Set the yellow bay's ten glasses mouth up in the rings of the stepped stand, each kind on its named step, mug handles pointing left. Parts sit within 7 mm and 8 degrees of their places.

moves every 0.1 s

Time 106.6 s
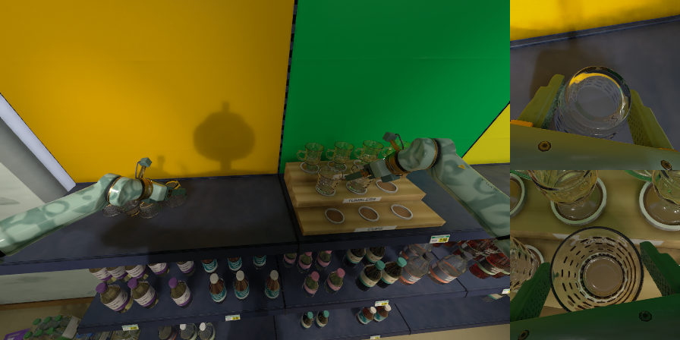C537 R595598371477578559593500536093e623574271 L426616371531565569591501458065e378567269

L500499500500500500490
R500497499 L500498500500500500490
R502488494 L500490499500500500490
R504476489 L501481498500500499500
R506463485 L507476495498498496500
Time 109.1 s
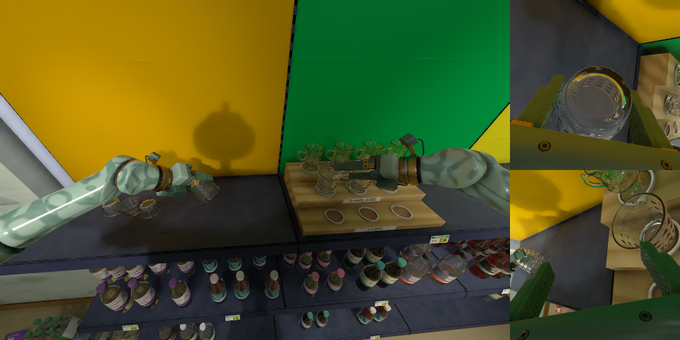C537 R565577349435549558574558533093e634561253 L459596356552564556578437500065e381567272

Re505477499
Re504481499
R500499500e502485501
Re501487502
hold
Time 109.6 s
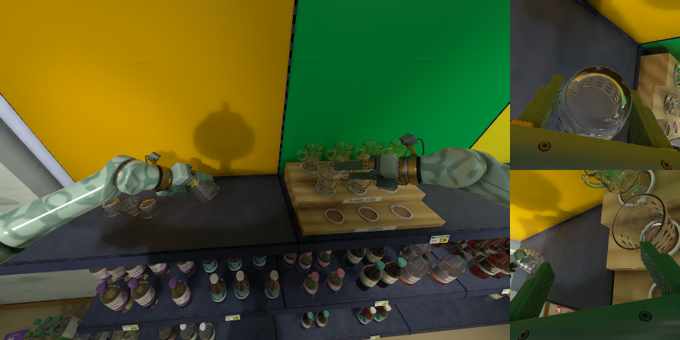C537 R565577349435549559574558533093e636552253 L459596356552564556578437500065e381567272

Re501491501
hold
R500499499e501491501
Re501491502
hold
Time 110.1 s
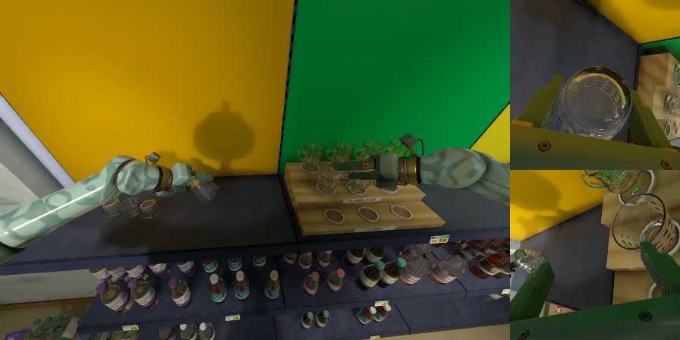C537 R565577349435549559574558533093e636547254 L459596356552564556578437500065e381567272

Re501495501
R495500497500500503508 L505497498499499497500
R483501492500500510500 L515494493495496492500
R473504487499501515500 L524491489492493487500
R469502486499501518500 L528490487491493485500
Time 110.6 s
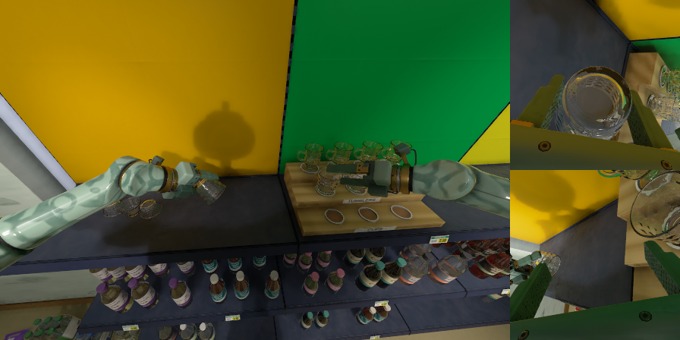C537 R559578346430541559567567532101e636547253 L465595353556562555570429508065e383570273

R468502486499501519500 L528489487491493485500
R467502486498502518500 L527490487491493485500
R467502487498503518500 L528489488491493485500
R467502487498503518500 L527490488491493485500
R467503487497503518500e492535506 L527489487491493486500e511511506
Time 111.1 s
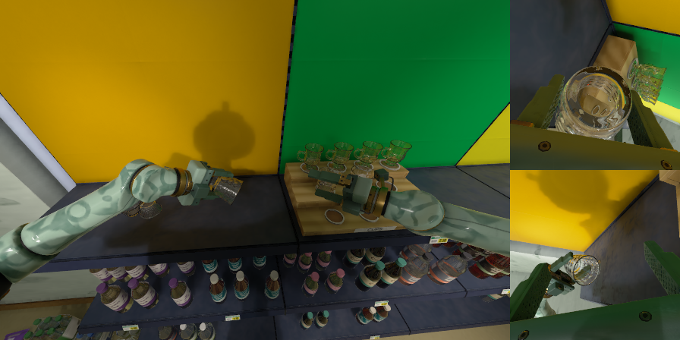C537 R542580339423518561542587527101e635555256 L480589347564555553546416530065e388576275

R467502487496504518500e490539506 L526489488491493486500e512511506
R468503487496505518500e487539506 L524490489492493487500
R467502488495506517500e484538508 L520492491493495489500
R466502488494506517500e480538510 L515494493495496492500
R466503489493506516500e476539510 L507497496498498496500
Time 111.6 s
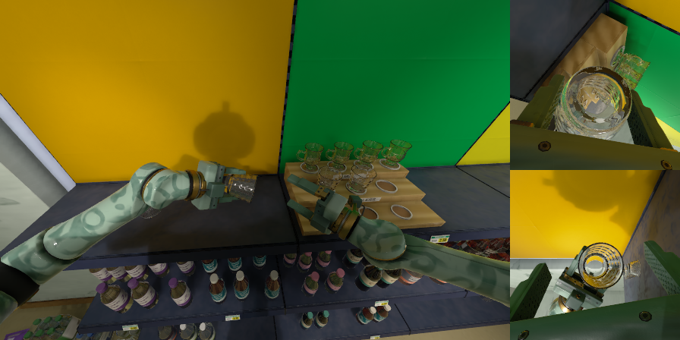C537 R522581332427497569511598515101e627575260 L492584342570548554523414546065e394582278

R467503489493506515500e472541508
R468504489493506515500e469542505
R470503490494505514500e467540501
R475502492495505511500e471534498
R483501494496504508500e477524498
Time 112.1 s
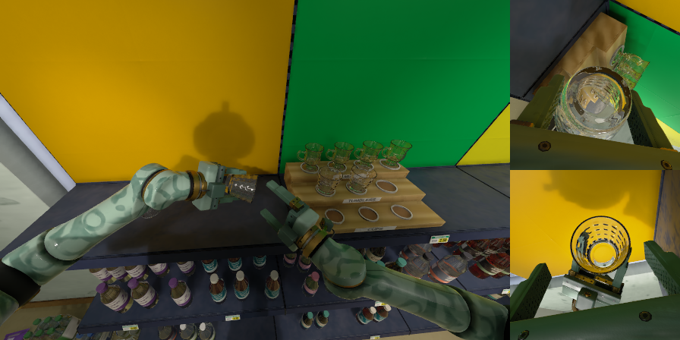C537 R507582328436489576488599504101e611596262 L492584342570548554523414546065e395582278

R492501497
hold
hold
hold
R500499499
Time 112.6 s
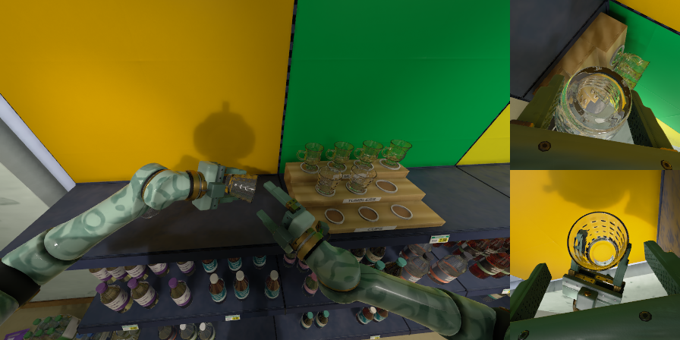C537 R506583327437488577486599503101e608599262 L492584342570548554523414546065e395582278

R496499503
R488500513500501500500
R481500522500502500500
R480498524
R483497521
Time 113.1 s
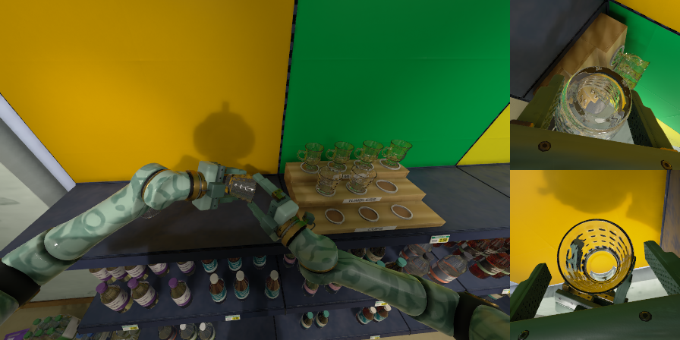C537 R498582336439488578486599504101e600601269 L492584342570548554523414546065e395582277

R487497517
R491498511
R496499505
hold
R500499499
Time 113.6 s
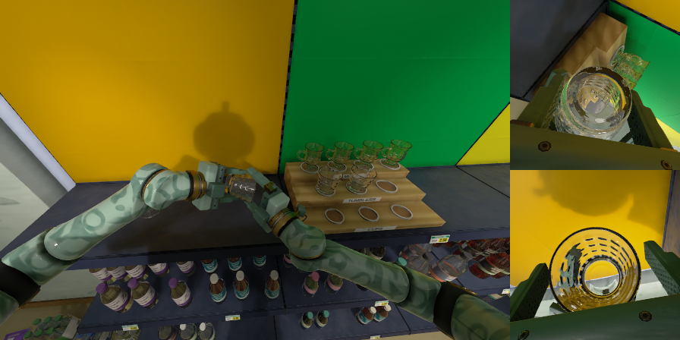C537 R495582341439488578486599504101e595601273 L492584342570548554523414546065e395582278

R500499499500501500460
R500499499500501500460
R500500499500500500460
R500499500500500500490
R500499500500500500490 L500499500500500500520
R500499499500500500490
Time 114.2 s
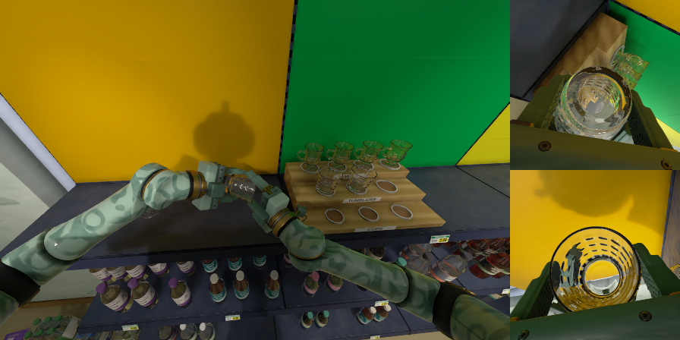C537 R495582341439488579486599504079e595601273 L492584342570548554523414546069e395582278

R500500499
hold
R503499499500500500500 L496497496
R510498498500500498500 L486491488
R520497497500500496500 L475485481500501501500
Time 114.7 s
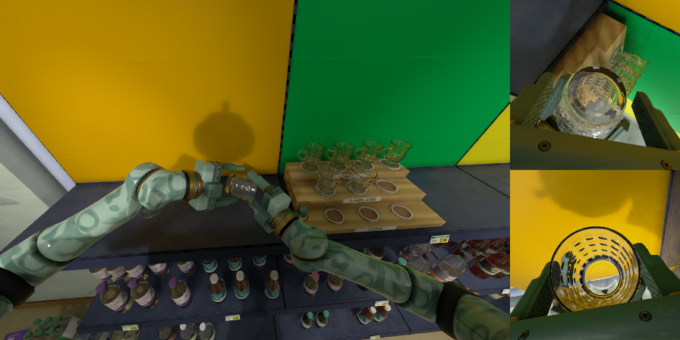C537 R497582340439490579487599503079e597600273 L489582340570548554523414546085e392581276

R530496496500500495500 L465485479502504503500
R539496495500500493500e541471491 L461490484505507506500
R547495494500500492500e548462487 L463499493506510509500
R551495494500500491500 L465506501507513511500
R553495495499500491500 L466509504508514512500
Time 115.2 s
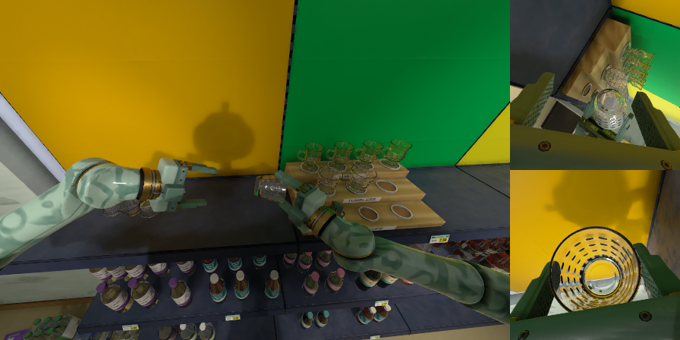C537 R515580338438497578499600503079e619584267 L472579334570551549537415537085e377571264

R553495495500499490500 L466509504508513512500
R552496494500499490500 L466510504508513512500
R552496495500499489500 L466510503508513512500
R553497497499499487500 L466510504508513511500
R553499500499499485500 L466510504508513512500
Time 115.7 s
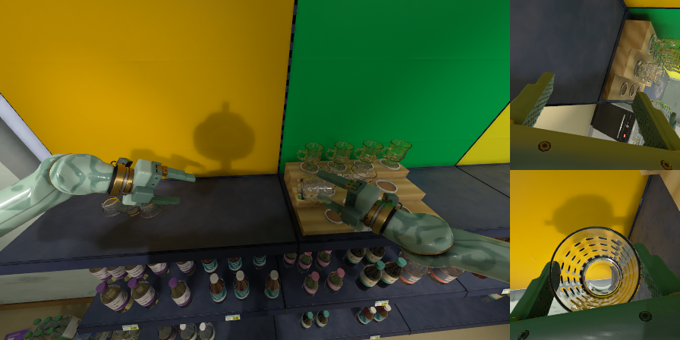C537 R546578335438512577521598502079e636555250 L452585337569560540562422510085e371565258

R552500502500498484500 L466510505508513512500
R546500502500498484500 L470509504507512511506
R533501502499498488500 L478506503505508508500
R521501502500499492500 L485504502504506505500
R517501502500499494500e501504490 L488504501503505504500e501499499
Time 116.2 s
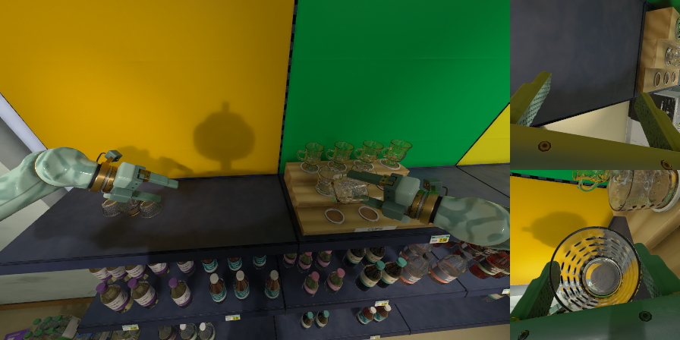C537 R567578336440528575544590502079e639538240 L438589339566567534574433489091e370562256

R517501502500500494500 L488504501503504505500e499495499
R517500502500499493500e501513489 L488503501503504505500e498495498
R521501502499498491500e501512489 L482504502504506506500
R529500505500497486500e501508491 L473507503506510509500
R535502506500497483500 L467510505507512511500
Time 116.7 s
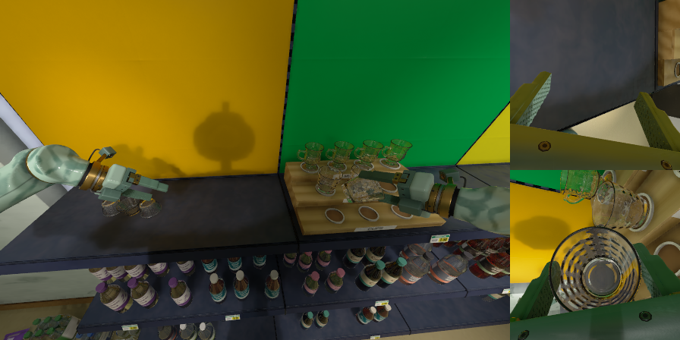C537 R578579338444538573559581503079e639542234 L429592340562572532578443475091e369559255

R536502507500497483500 L465510505508513512500
R534503508499496483500 L465510505508513512500
R533502509499496482500 L465510505508513512500
R532503509500497482500 L465509505508513512500
R531503508500497482500 L465509505508513512500
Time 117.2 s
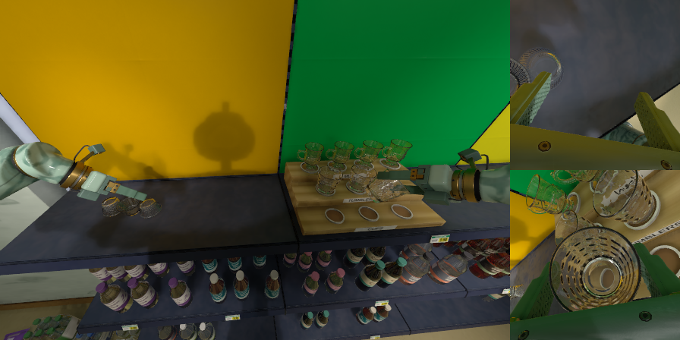C537 R596581342454556569581558507079e639541234 L410597343553580529579466448091e368558256

R530504508499497482500 L465510505508513512500
R530503509499497483500 L465509505508512512500
R530503510500497483500 L466509505507512511500
R531503510500496482500 L468509505507512511500
R531504512499496482500 L473508504506510510500
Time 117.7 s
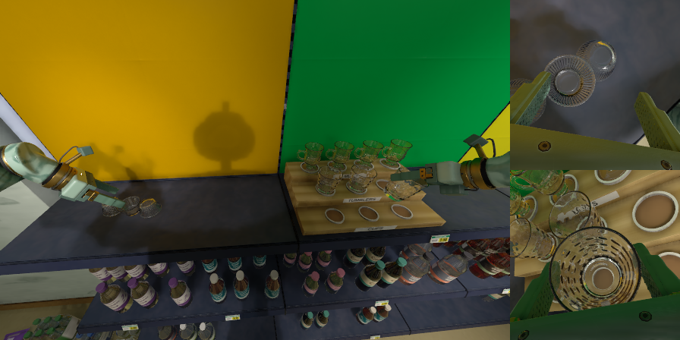C537 R613583347471570566595528513079e639542239 L392602346543585529568490428091e369556257

R530505515499497482500 L478506503505508508500
R528507524500497483500 L485503502504505505500
R524510534500497485500 L493501501
R515512539500499490500e492507539
R505512539e490504538
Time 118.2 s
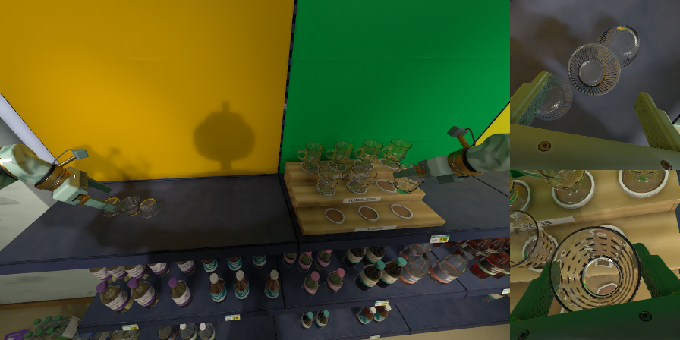C537 R626589361487577563598502518079e636546254 L385605347539587531563499422091e369556258

R499509534e489504532
R497507526e490505527
R497504516e493504516
hold
R500499500500500500500
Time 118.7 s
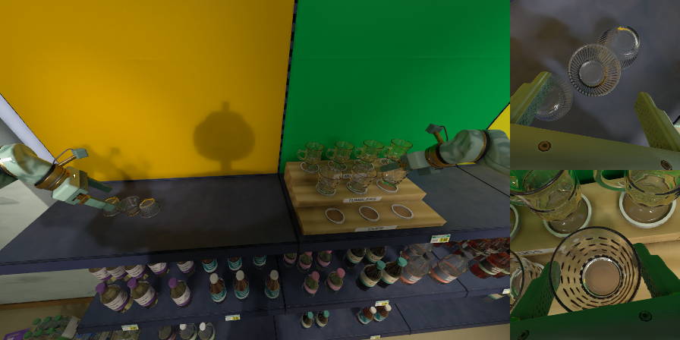C537 R626592373488576563598501518079e632547266 L385604347539587531563499422091e369556258

hold
hold
R499502500501500500500 L503506502500501501500
R500507499502500500500 L507515506
R501509499502500500500 L510523509
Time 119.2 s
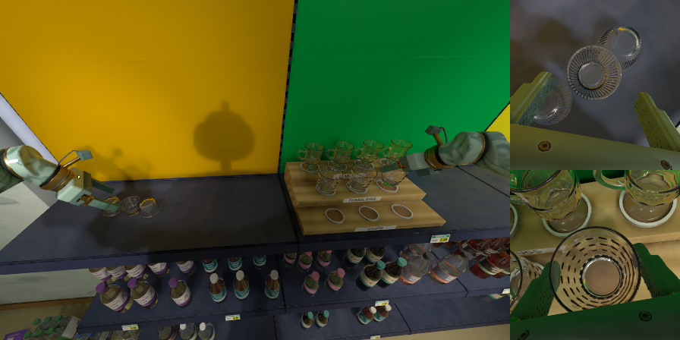C537 R626593373488576564598500518079e632547266 L386607348538587530562500422091e370557259

R501508499 L512525510
R501506499 L510523508
R500505499 L508518506
R500504499 L506514504
L505511503
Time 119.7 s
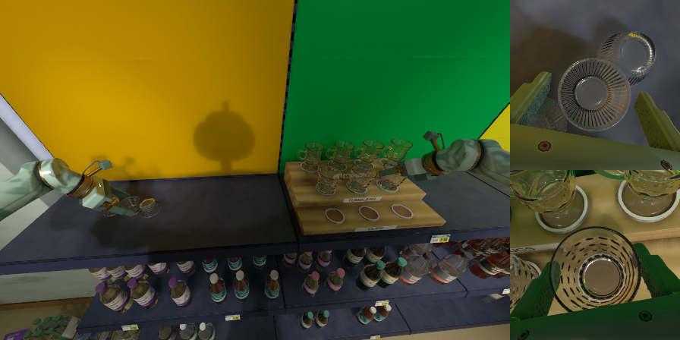C537 R626597373488575565598500518079e632548265 L391618352539587530562500422091e374563264

L504507502
L502503501
hold
R500499499501500500514 L499499499500500500460
R500500499 L499499499500501500460
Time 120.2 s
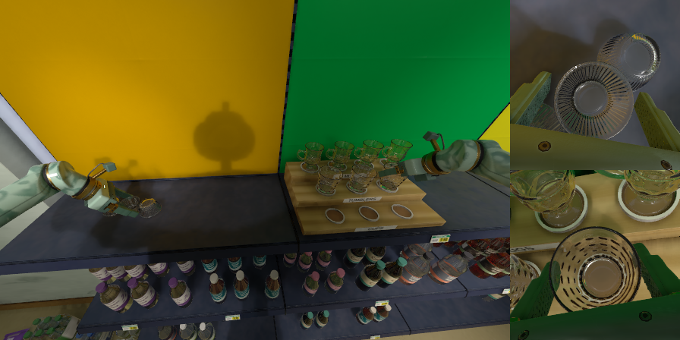C537 R626597373488575565598500518087e632549265 L392620353538587530562500422089e374564264

L500499499500500500460
L501500500500500500490
L500500500500500500490
R500494497 L500494500500500500490
R501485492 L500486500
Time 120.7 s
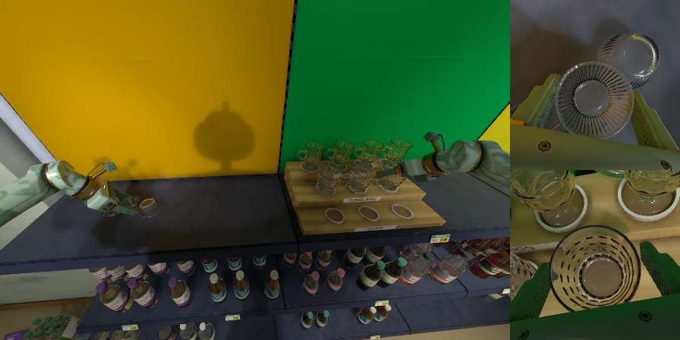C537 R626597372488575566598500518093e633548264 L392619353539587530562500421072e374563264

R502475486 L502475499
R503468481 L506466497500499499500
R494467484499499499500 L519466495497497497500
R480470493498497498500 L534472493494494495500
R468477504497496498500 L545480492493492493500
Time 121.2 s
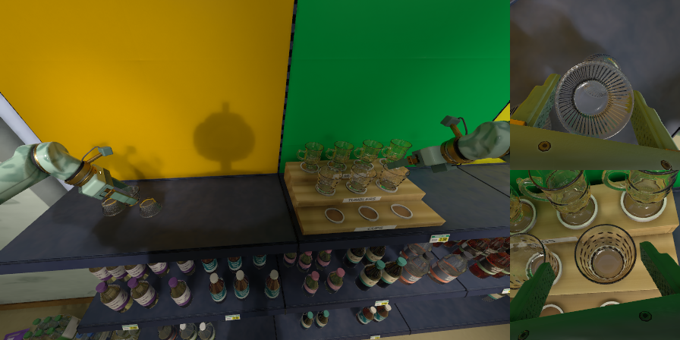C537 R625583366488575565598499519093e635544259 L398606352540587529565496424072e372558264

R461485511497495498500 L549485491492491492500
R458490514497495498500 L550487490492492492500
R457491515497495497500 L550486490492492492500
R458492514497495497500 L550486489492491492500
R458493513498495498500 L550486490492491492500
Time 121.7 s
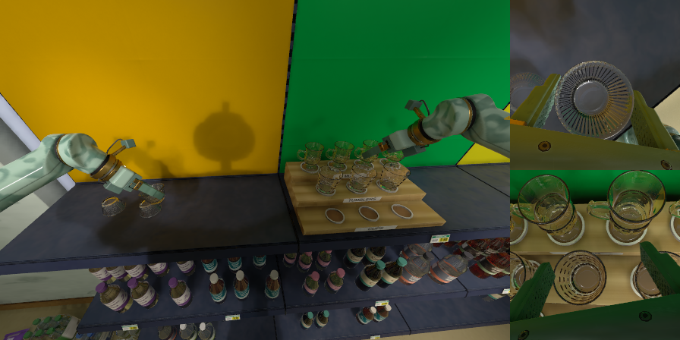C537 R601575373486580559596495528093e629543272 L427597346547585523575475439072e374559266

R456494510498494498500 L549486490492491492500
R455493507498493498500 L549485490492491492500
R455493502498492499500 L549485490493491492500
R454494498498492500503 L550486490493492492500
R454495494498491501500 L550486490492492492500
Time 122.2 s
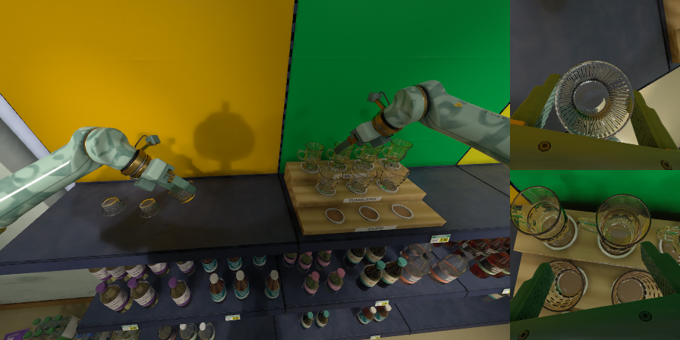C537 R580572376482582554592494539094e621541284 L451590341554581521579458455072e380562274

R455495492498490501500 L550485490492491492500
R455496488498490502500 L548486490492491492500
R455496486499490502500 L546487491493492492500
R456496483499489502500 L540488492494493493500
R456496481499489503500e491498509 L533489493495494495500
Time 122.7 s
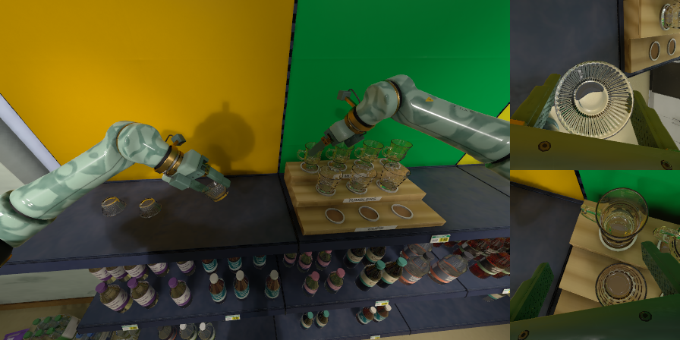C537 R553570370470583547582498557096e615540290 L478583336563576518577441476072e390565283

R457496480499489503500e492497507 L522492495497496497500
R457497478499489504500 L509497498499498498500
R458498477499489504500 L501500499
R458497476499488504500
R459497475499488504500
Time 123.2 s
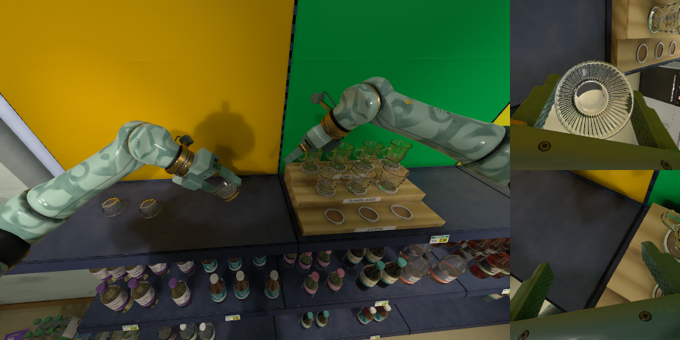C537 R531570358456581538569504573096e610541294 L484582335565574519576438481072e393566285

R460497474499488504500
R460497474499489504500
R460498474499489504500
R459498475499488504500
R459497475499488504500
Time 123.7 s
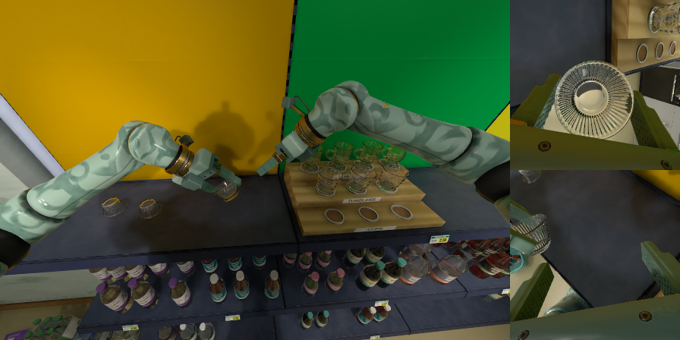C537 R509568345443578525551509585096e603543300 L484582335564574519576438481072e393566285

R462497475499489504500
R465498476499490503500
R469498479499491503500
R474498483499492503500
R483498489500495502500
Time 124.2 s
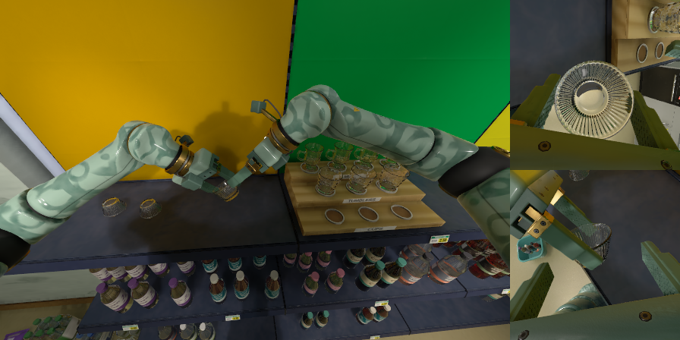C537 R491567334436575513535513593096e593545305 L484582335565574519576438481072e393566285

hold
hold
hold
hold
R491511501500500501500
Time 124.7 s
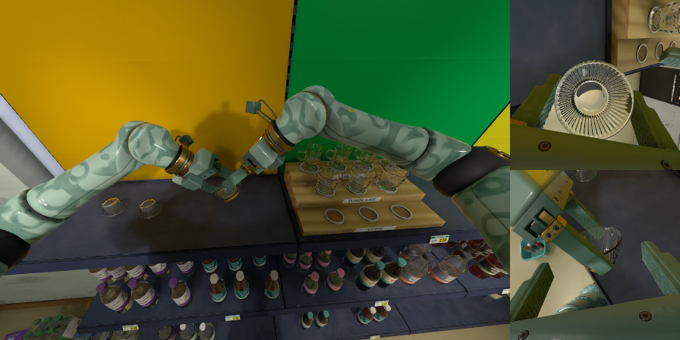C537 R489567333435575512533513593096e591545306 L484582335565574519576438481072e393566285

R482521503499501501500
R479524504499501501500
R481521503
R485518502
R489513501
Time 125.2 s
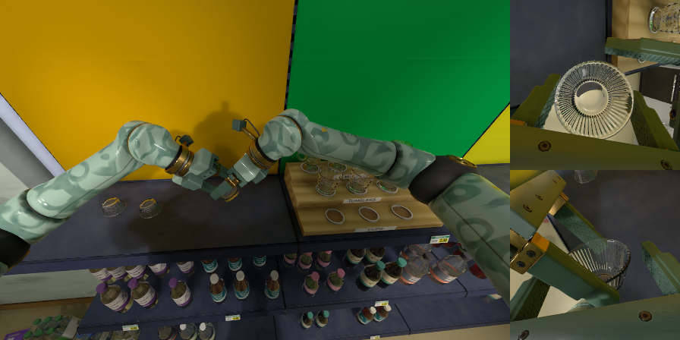C537 R480578335434574512533515593096e584551308 L484582335565574519576438481072e393566285

R494507500
hold
hold
R500499500500500500460
R500499500500500500460
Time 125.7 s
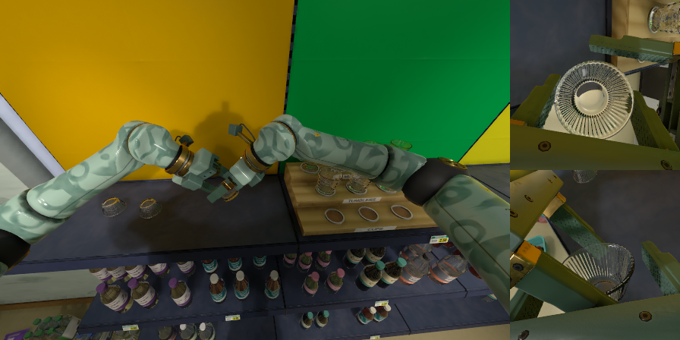C537 R478580335434574512534515593096e583552309 L484582335565574519576438481072e393566285

R500500499500500500460
R500500499500500500460
R500500499500500500490 L500500499500500500517
R500499499501500500490
R500499500501500500490
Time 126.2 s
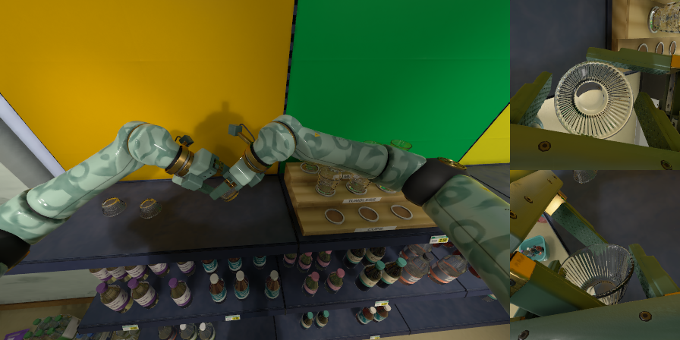C537 R478580335434574512534515593072e583552309 L484582335565574519576438481089e393566285

L500499500
R501500499 L498497499
R506500500502501501500 L490488497
R513501501505502502500 L480479494
R523503502509504502500 L469477494501501501500
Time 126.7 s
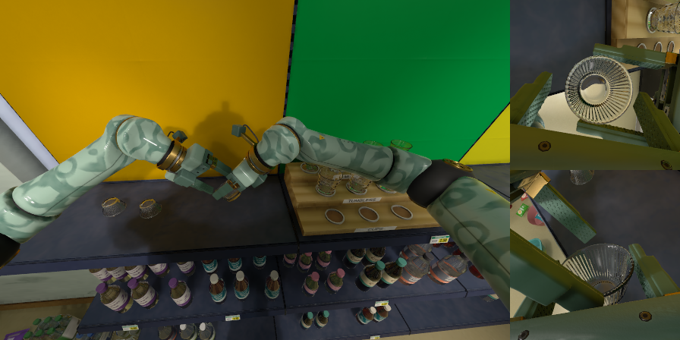C537 R481581335433573516535511593072e586553307 L479577334565574519576438481089e390564283

R531505503512505503500 L460481496502502501500
R537505505515506503500 L454495503505504501500
R540506506517507504500 L452509509506505502500
R541506506517507504500 L451517512507505503500
R541505505517506504500 L451519512507505503500
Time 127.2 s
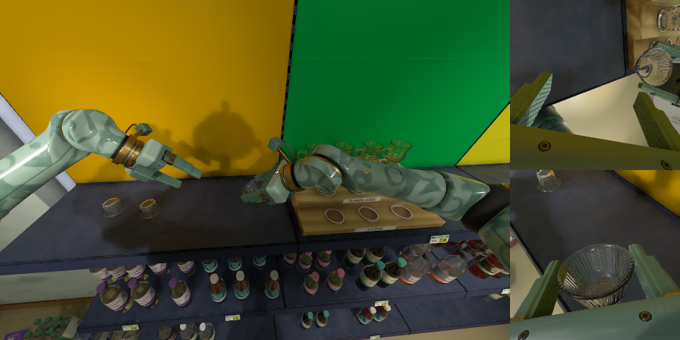C537 R500584338432560543545488588072e606559296 L455577337564574521576443470089e378560272

R541505505517507504500 L452519512507505503500
R541505504516507504500 L453518511507504503500
R535504503513506504500 L461515508506503503500
R527504502510504503500 L469512506505502503500
R522503503509504503500e511524471 L474510505504502503500
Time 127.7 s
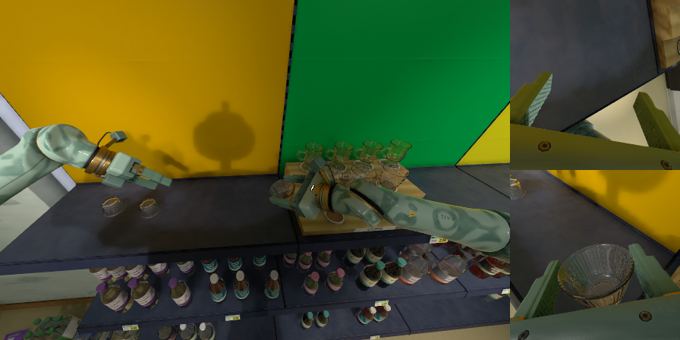C537 R519586340435541563556470577072e622565278 L433585342562574525576450459089e372560263

R523503503509504503500e505542464 L474510504504501503503
R528505502508506504500e501548456 L473511504504501503500
R531505502508507505500e499542453 L471511503505501504500
R533505502509507505500e498532454 L469511503505500504500
R540508502508509507500e499526450 L462514503506499505500
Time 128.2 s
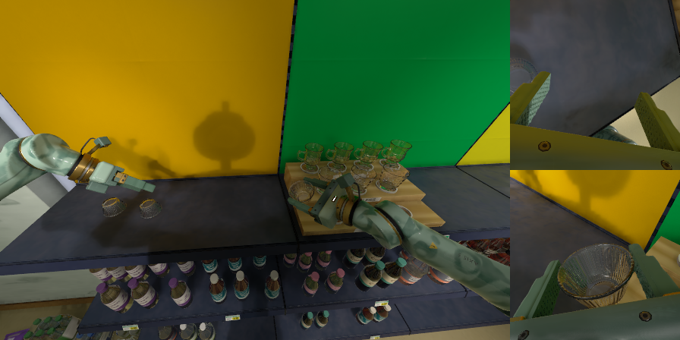C537 R534588341439526574565463566072e623585256 L418591345558576530578459453092e370560258

R548511501506511510500e496524445 L454518504507499507500
R548513499501512513500e493521448 L449519503508499509500
R543514497496512514500e490518457 L448519501508498510500
R537515497492511514500e488515466 L448519500509497510500
R532514497490509515500e489512473 L448519500509496510500
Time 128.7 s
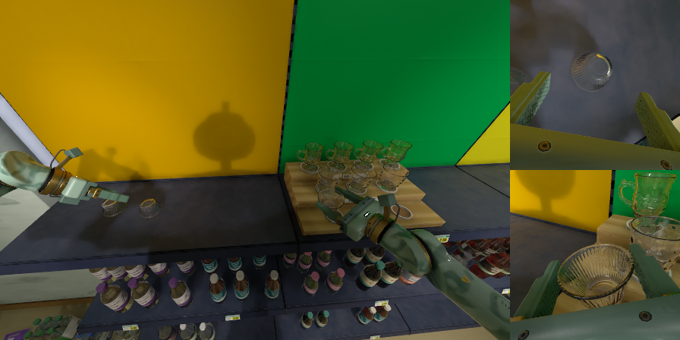C537 R557595340450515585583479552072e621594231 L391601346545578543584478451092e367559250

R527515500490508514500e491508481 L450518500508496510500
R523517503492507512500e494505489 L453517499507496510500
R515517508495505508500e496504499 L460514499507497509500
R506517513e497505509 L468511499506497507500
R500511511e497504509 L481507500503498504500
